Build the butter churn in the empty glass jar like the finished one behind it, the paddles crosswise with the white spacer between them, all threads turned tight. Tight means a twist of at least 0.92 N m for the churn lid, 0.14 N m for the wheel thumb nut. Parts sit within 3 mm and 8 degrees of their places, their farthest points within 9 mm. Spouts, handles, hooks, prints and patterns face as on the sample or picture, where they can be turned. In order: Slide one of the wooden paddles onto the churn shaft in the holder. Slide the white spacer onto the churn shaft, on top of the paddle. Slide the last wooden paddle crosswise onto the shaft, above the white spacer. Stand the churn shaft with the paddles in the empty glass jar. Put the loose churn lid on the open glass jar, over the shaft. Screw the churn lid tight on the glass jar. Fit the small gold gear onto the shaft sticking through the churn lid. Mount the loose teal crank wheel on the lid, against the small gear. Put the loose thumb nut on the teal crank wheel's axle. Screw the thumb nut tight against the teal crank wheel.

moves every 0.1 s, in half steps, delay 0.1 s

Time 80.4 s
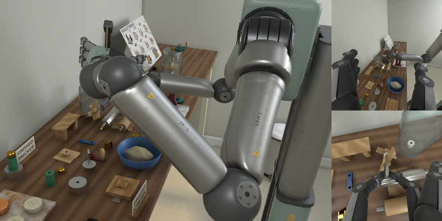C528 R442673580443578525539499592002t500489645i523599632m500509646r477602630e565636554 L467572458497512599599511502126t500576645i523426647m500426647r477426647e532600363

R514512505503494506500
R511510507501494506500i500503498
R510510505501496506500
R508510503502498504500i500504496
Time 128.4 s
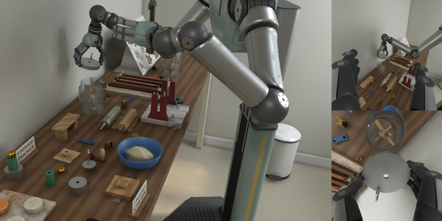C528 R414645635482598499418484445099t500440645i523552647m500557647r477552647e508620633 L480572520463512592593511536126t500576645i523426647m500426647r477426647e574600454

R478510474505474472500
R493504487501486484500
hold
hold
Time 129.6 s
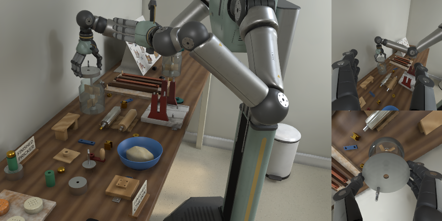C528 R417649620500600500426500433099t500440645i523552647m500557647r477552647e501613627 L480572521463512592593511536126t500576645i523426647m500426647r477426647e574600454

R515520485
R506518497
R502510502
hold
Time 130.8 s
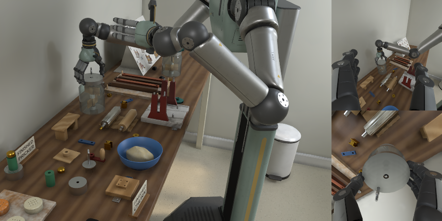C528 R420656616500600500426500433099t500440645i523552647m500557647r477552647e505616627 L480572521463512592593511536126t500576645i523426647m500426647r477426647e574600454

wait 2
R502498502
hold
R502502502
R502506502
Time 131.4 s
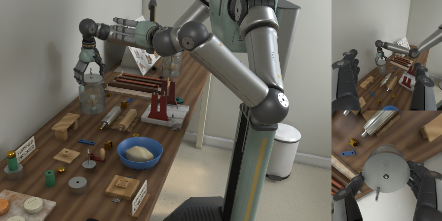C528 R420656616500600500426500433099t500440645i523552647m500557647r477552647e505616627 L480572521463512592593511536126t500576645i523426647m500426647r477426647e574600454

R504508504
R502508504t500528500i500485500r500486500
hold
hold
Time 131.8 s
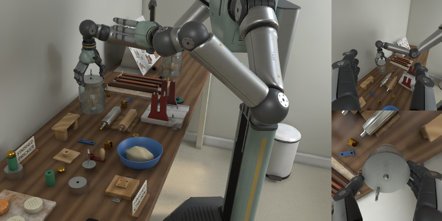C528 R420658616500600500426500433099t500440645i523552647m500557647r477552647e505617628 L480572520463512592593511536126t500576645i523426647m500426647r477426647e574600454

R502506504
hold
L499502506
L490520521500498500500
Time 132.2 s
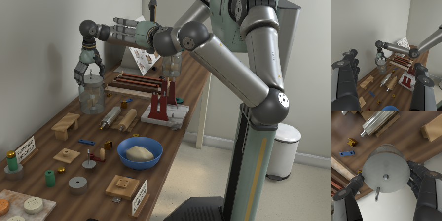C528 R420658616499600500426500433099t500440645i523552647m500557647r477552647e505617628 L480572521463512592593511536126t500576645i523426647m500426647r477426647e574600454

L480542538500496500500
L473558552502492498500
L470568559502492498500
L468572563502492498500
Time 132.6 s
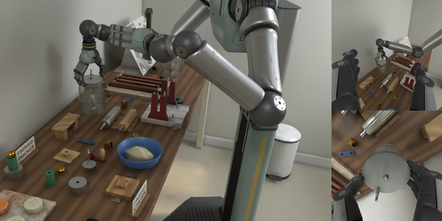C528 R420658616499600500426500433099t500440645i523552647m500557647r477552647e505617628 L476580527460511591592510539126t500576645i523426647m500426647r477426647e573605457

L466572563502490498500
L466572563502490498500
L468572561500492498500
L466574561500492498500
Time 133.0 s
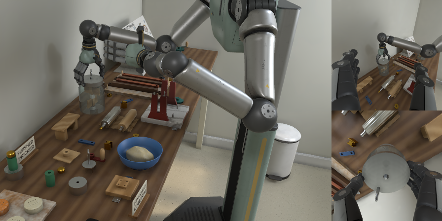C528 R420658616499600500426500433099t500440645i523552647m500557647r477552647e505617628 L468597541455510589589508544126t500576645i523426647m500426647r477426647e571614465

L466572561502490498500
L468572561502490498500
L468574563500492498500
L466570559500492498500
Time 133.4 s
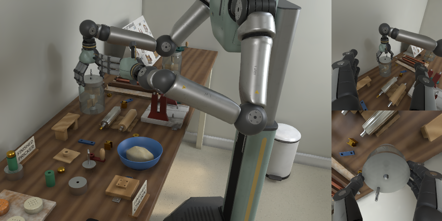C528 R420658616499600500426500433099t500440645i523552647m500557647r477552647e505617628 L462611553451510586587506549126t500576645i523426647m500426647r477426647e568623476

L466574561502490498500
L468572559502490498500
L466574563500492498500
L466572563500492498500
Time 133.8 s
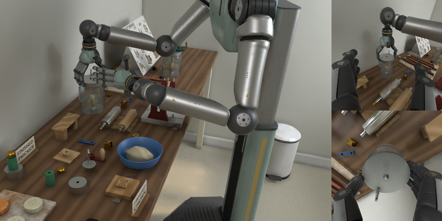C528 R420658616499600500426500433099t500440645i523552647m500557647r477552647e505617628 L453630567445509583583505555126t500576645i523426647m500426647r477426647e566630489

L466574561500490498500
L466574561502490498500
L468570559502492498500
L468572561500492498500
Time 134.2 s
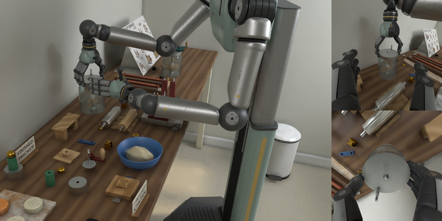C528 R420658616499600500426500433099t500440645i523552647m500557647r477552647e505617628 L446644579441509580580503559126t500576645i523426647m500426647r477426647e561635502

L466574561500492496500
L468572561502492496500
L470570559502492498500
L473562552500492498500
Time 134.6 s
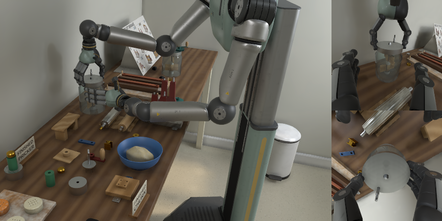C528 R420658616499600500426500433099t500440645i523552647m500557647r477552647e505617628 L438663594436509576577501564126t500576645i523426647m500426647r477426647e554637516

L480544538500494498500
L490524521
L497506506
hold
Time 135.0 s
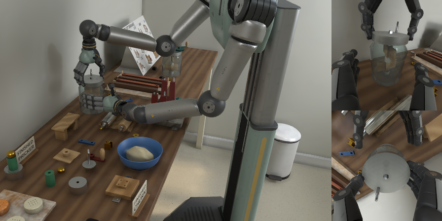C528 R420658616500600500426500432099t500440645i523552647m500557647r477552647e505617627 L433673603433509574574500567126t500576645i523426647m500426647r477426647e547636525

hold
hold
hold
R504504502500528500500
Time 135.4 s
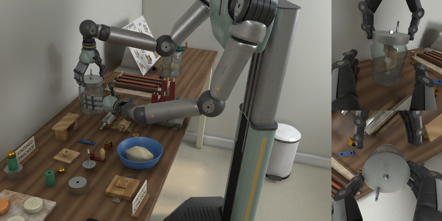C528 R420658616500600500426500432099t500440645i523552647m500557647r477552647e505617628 L433673603433509574574500567126t500576645i523426647m500426647r477426647e547635525

R504504504500560500500 L502500502
R504504504500578500500
R504504502500590500500
R506504503500594500500
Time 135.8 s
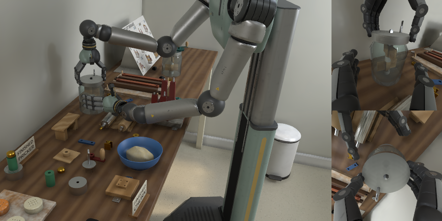C528 R420658616499600500404499472099t500440645i523552647m500557647r477552647e506618629 L433673603433509574574500567126t500576645i523426647m500426647r477426647e547636525

R506504503500594500500
R506504503500594500500
R506504501500592500500
R508504501502594500500
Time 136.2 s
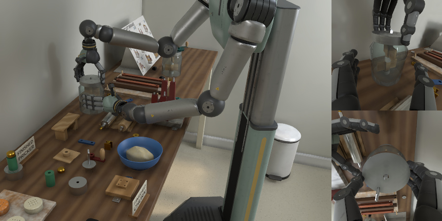C528 R420658617500600500409500541099t500440645i523552647m500557647r477552646e507619631 L433673603433509574574500567126t500576645i523426647m500426647r477426647e547636525

R508506501502596500500
R508506499500594502500
R506506497500592502500
R506506497502594500500
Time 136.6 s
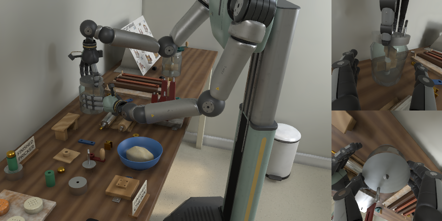C528 R420658617500600500449500586099t500440645i523552647m500557647r477552646e507620634 L433673603433509574574500567126t500576645i523426647m500426647r477426647e548636525

R506506497502596500500
R506506497502596500500e496496502
R504506496502592500500
R505506494500584500500
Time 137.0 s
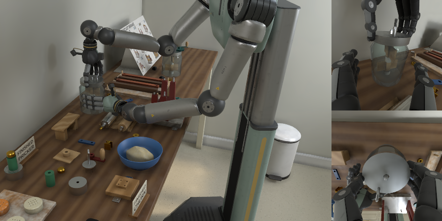C528 R421658617500600500518500598099t500440645i523552647m500557647r477552646e506619636 L433673603433509574574500567126t500576645i523426647m500426647r477426647e547635525

R504506496500570500500
R502506496502542498500
hold
hold
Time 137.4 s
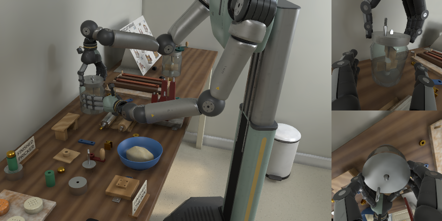C528 R421658617500600500562500578099t500440645i523552646m500557647r477552646e505618637 L433673603433509574574500567126t500576645i523426647m500426647r477426647e547635525

hold
Rt500514501i500492500m500493501r500492500 L495502512
Rt500499500i500499500m500500501r500500501 L490506523
Ri500501500m500501500r500501500 L485506531
Rt500499500 L481510532
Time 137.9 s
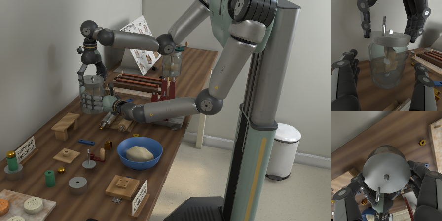C528 R421658617500600500563500578100t500440645i523553646m500558647r477553646e505618637 L432673605433509574574500567126t500576645i523426647m500426647r477426647e545635527

Rt500499500i500500501m500500499r500499500 L477508530
R504500498500496500500t500499500i500500501m500501500r500501500 L479506528
R504500498500468500500t500495500i500504500m500504500r500504500 L482506522
R502498500500436500500t500494500i500510500m500508501r500509500 L486504517
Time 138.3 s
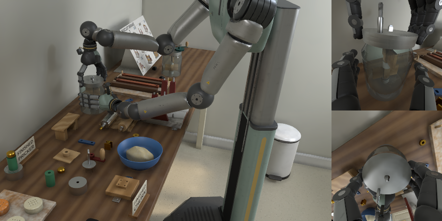C528 R421659617500600501562499578104t500438644i523555647m500560646r477555646e505618637 L427676612433509574574500567126t500576645i523426647m500426647r477426647e537631533

R502496500498414500500r500510500 L495500508
R502496500498402500500m500503500r500507500
R502498500500400500500i500502500m500499500r500503500
R502498500500398500500t500500501m500497500 L502498498
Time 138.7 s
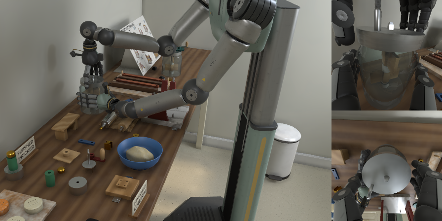C528 R421659617500600500506500600117t500433644i523565647m500568647r477565646e507619635 L424677615433509574574500567126t500576645i523426647m500426647r477426647e534630535

R500498500500398500500
R500498500498396500500
R500496500498396500500
R500496500500398500500
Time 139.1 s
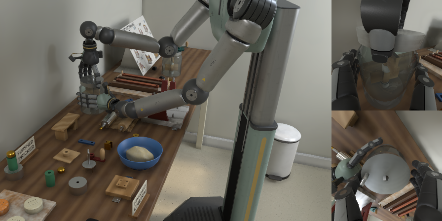C528 R421659617500600500434500575115t500433645i523565647m500565647r477565646e508620633 L424677615433509574574500567126t500576645i523426647m500426647r477426647e534630535

R500496498500398500500
R502498498500396500500
R502498500500398500500
R502498500500398498500
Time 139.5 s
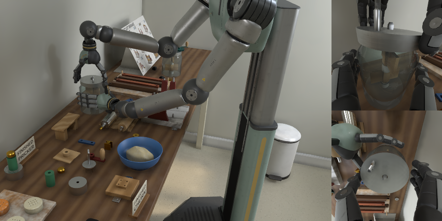C528 R420659617499600500400499506114t500433645i523565647m500565647r477565646e508619630 L424677615433509574574500567126t500576645i523426647m500426647r477426647e534630535

R500498500500396498500
R502498498500398498500
R502496498500400498500e479480488
R502496498500400500500
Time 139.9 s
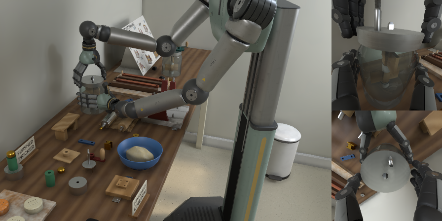C528 R420659616500600500426500433114t500433645i523565647m500565647r477565646e506617628 L424677615433509574574500567126t500576645i523426647m500426647r477426647e534630535

R502496500500396500500
R504498500500398498500
R504498498500398498500
R502496498500396498500
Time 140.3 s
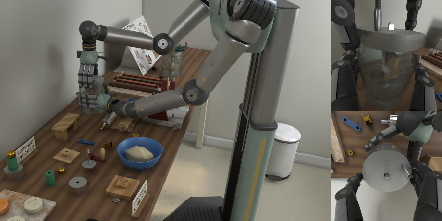C528 R420659616500600500484500401114t500433645i523565647m500565647r477565646e502613625 L424677615433509574574500567126t500576645i523426647m500426647r477426647e534630535

R504496498500396498500e490490503
R504496498500400498500e499500506
R506498501500408498500
R504496500500424500500e493498505
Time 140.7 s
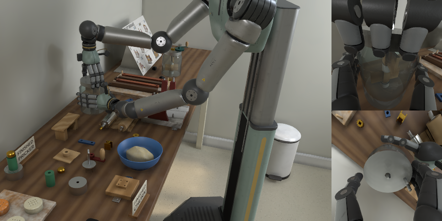C528 R421658616500600500566500425114t500433645i523565647m500565647r477565646e501612624 L424677615433509574574500567126t500576645i523426647m500426647r477426647e534630535

R504498498500456500500
R504500500500484500500
hold
hold
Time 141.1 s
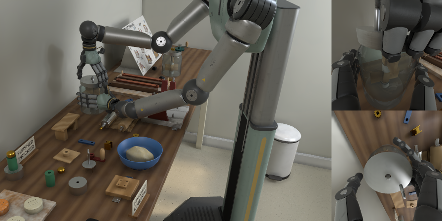C528 R421659616500600500589500454114t500433645i523565647m500565647r477565646e501612624 L424677615433509574574500567126t500576645i523426647m500426647r477426647e534630535

hold
hold
R504496498
L504496498
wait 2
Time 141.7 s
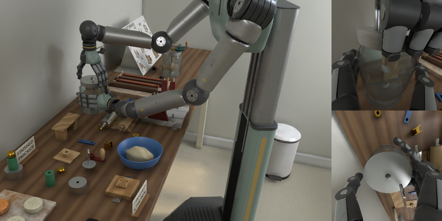C528 R421658616500600500589500454114t500433645i523565647m500565647r477565646e501612624 L425677615433509574574500567126t500576645i523426647m500426647r477426647e534630535

hold
R508496499t500503500i500497500m500497500r500496500 Lt500496500i500504500m500504500r500504500
R512494499t500505500i500495500m500495500r500495500 Lt500495500i500505500m500505500r500505500
Rr500495500 L502496500t500495500i500505500m500505500r500505500
Ri500496500m500496500r500495500 Lt500496500i500504500m500504500r500504500
